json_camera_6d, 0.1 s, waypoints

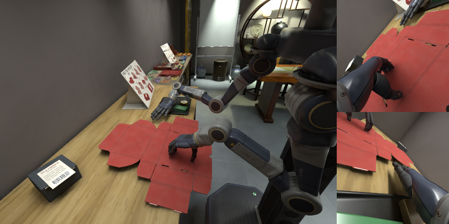R -23 50 1007, -16 96 24, -59 10 -80, 29, tips 56 104 75, 27 141 100, 4 153 102, -17 145 98, -39 120 89. L 66 187 674, -10 85 52, 83 35 -42, 73, tips 14 -2 124, 21 -90 126, 4 -89 125, -12 -91 122, -27 -92 108. Base. Camera 1317, -4 -87 -49
{"right": {"position": [-0.023, 0.050, 1.007], "rotation": [0.787, 0.274, -0.553, -0.594, 0.097, -0.798], "gripper": 0.029, "thumb": [0.056, 0.104, 0.075], "index": [0.027, 0.141, 0.100], "middle": [0.004, 0.153, 0.102], "ring": [-0.017, 0.145, 0.098], "little": [-0.039, 0.120, 0.089]}, "left": {"position": [0.066, 0.187, 0.674], "rotation": [0.544, -0.393, 0.741, 0.833, 0.354, -0.424], "gripper": 0.073, "thumb": [0.014, -0.002, 0.124], "index": [0.021, -0.090, 0.126], "middle": [0.004, -0.089, 0.125], "ring": [-0.012, -0.091, 0.122], "little": [-0.027, -0.092, 0.108]}, "base": [0.000, 0.000, 0.000]}

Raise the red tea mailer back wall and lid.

{"right": {"position": [-0.033, 0.060, 1.012], "rotation": [0.803, 0.265, -0.534, -0.571, 0.084, -0.817], "gripper": 0.029, "thumb": [0.054, 0.104, 0.075], "index": [0.027, 0.144, 0.097], "middle": [0.004, 0.153, 0.102], "ring": [-0.017, 0.145, 0.098], "little": [-0.039, 0.123, 0.085]}, "left": {"position": [0.066, 0.194, 0.678], "rotation": [0.542, -0.375, 0.752, 0.825, 0.405, -0.394], "gripper": 0.072, "thumb": [0.015, -0.003, 0.125], "index": [0.021, -0.090, 0.126], "middle": [0.004, -0.091, 0.126], "ring": [-0.013, -0.091, 0.122], "little": [-0.028, -0.092, 0.108]}, "base": [0.000, 0.000, 0.000]}
